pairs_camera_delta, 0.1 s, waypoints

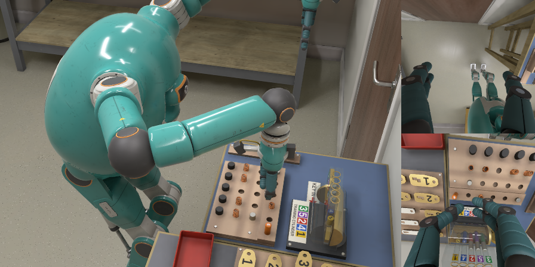R 154 125 1184, 0 77 64, 8 -64 77, 15, tips 0 -16 145, 12 15 146, -12 15 147. L 312 -299 1541, 0 76 65, -22 63 -74, 126, tips 0 75 145, 12 -74 147, -12 -74 147. Base. Camera 974, 0 -76 -65

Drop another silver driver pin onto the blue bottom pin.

R: position x=-24 y=+34 z=+27 rotation rx=+2.4 ry=+0.0 rz=+0.0 grip=-1 thumb thumb_x=+0 thumb_y=+0 thumb_z=+0 index index_x=+0 index_y=+0 index_z=+0 middle middle_x=+0 middle_y=+0 middle_z=+0 | L: position x=+0 y=+0 z=+0 rotation rx=+0.1 ry=+0.0 rz=+0.0 | base forward=+0 left=+0 turn_left=+0.0
